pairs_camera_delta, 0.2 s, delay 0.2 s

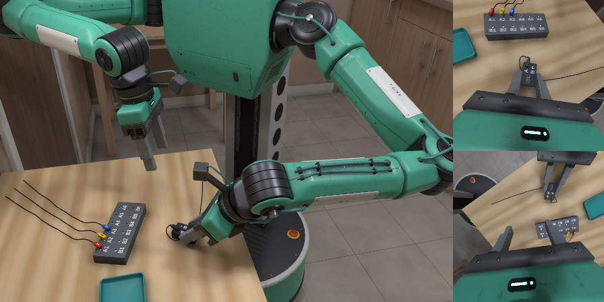R -139 4 793, 19 84 51, -13 54 -83, 70. L -69 155 780, -64 46 61, 38 -51 77, 29. Camera 578, 1 -84 -55

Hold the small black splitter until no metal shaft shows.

R: position x=+0 y=+0 z=+0 | L: position x=+0 y=+1 z=+0 rotation rx=+0.1 ry=+0.0 rz=+0.0 grip=+15
